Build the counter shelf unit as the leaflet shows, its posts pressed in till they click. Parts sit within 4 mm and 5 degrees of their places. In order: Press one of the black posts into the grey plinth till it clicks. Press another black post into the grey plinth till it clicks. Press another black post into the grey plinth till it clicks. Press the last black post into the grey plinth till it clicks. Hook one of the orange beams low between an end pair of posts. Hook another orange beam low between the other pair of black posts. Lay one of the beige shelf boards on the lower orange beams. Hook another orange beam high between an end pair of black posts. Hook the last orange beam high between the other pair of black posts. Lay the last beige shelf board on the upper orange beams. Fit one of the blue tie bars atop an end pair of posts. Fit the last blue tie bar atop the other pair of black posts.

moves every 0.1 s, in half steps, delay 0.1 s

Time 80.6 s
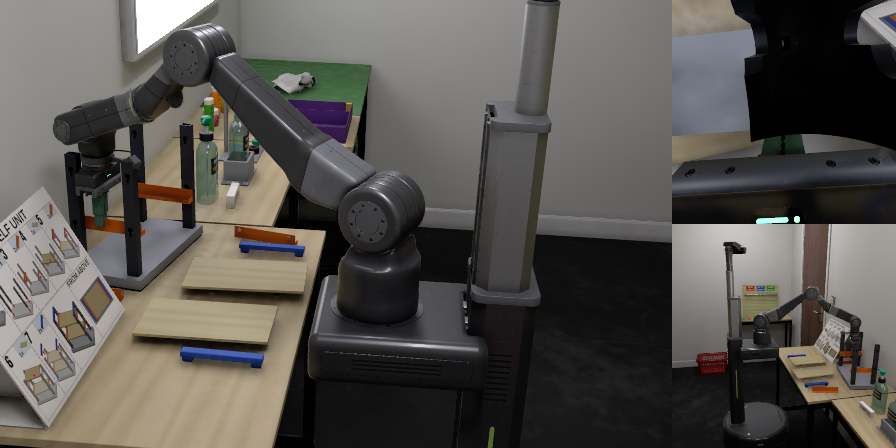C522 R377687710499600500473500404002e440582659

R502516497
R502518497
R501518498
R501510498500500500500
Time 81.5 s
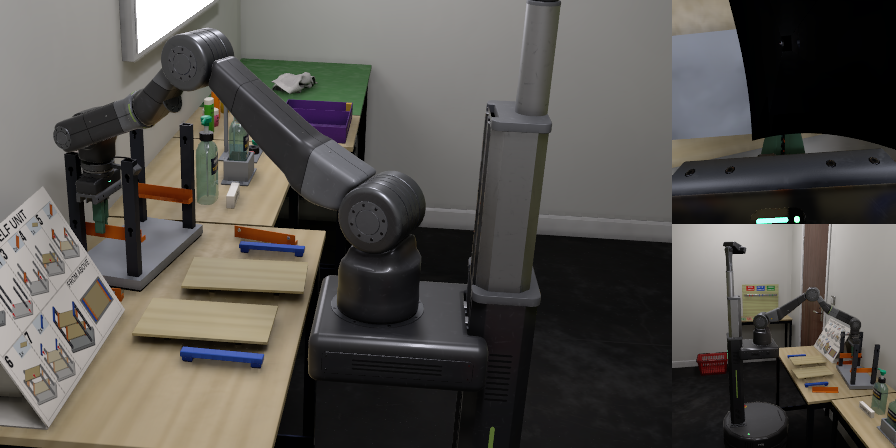C522 R377691710499600500474500404002e439584659

R502496497
hold
R501494498
R501484498
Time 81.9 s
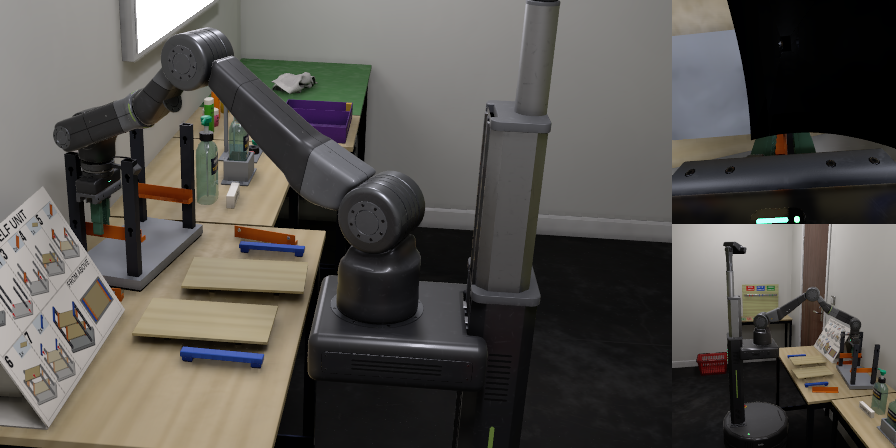C522 R377691709499600500474499404017e439584659

R503470500
R503462500
R503464502
R508474519
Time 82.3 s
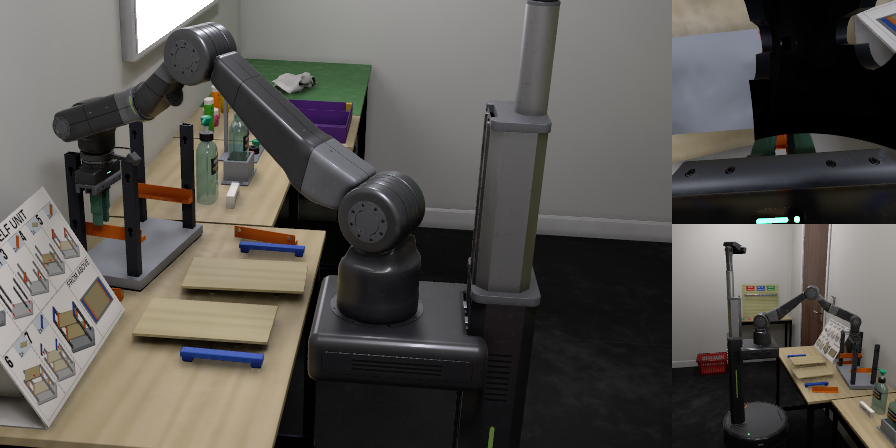C522 R377685710499600500474500404017e440582659

R514480541
R518484559
R521484564500500500540
R520486556499494502540
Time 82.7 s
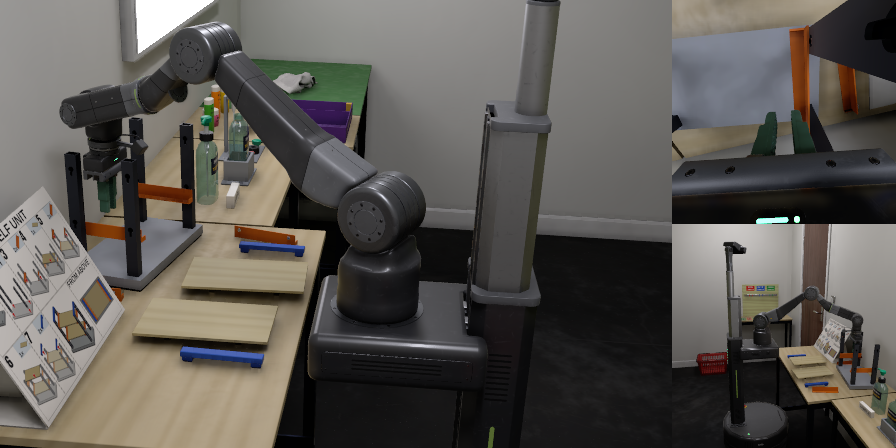C522 R380681720499600500474500404017e442582662

R521488541498486506540
R526490528495470514540
R537492518491454518540
R545496507487444523523
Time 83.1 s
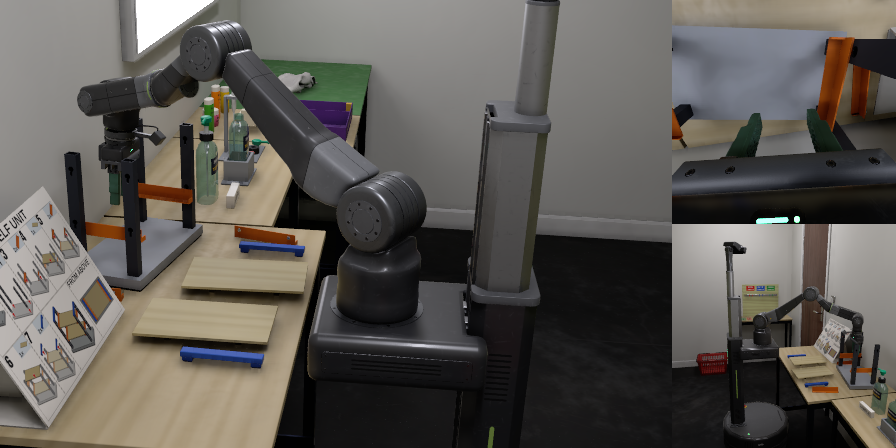C522 R385679728493600496490495401057e446582669

R550498494488438526500
R556502480488436529500
R559504470488436529500
R562508465490438530500
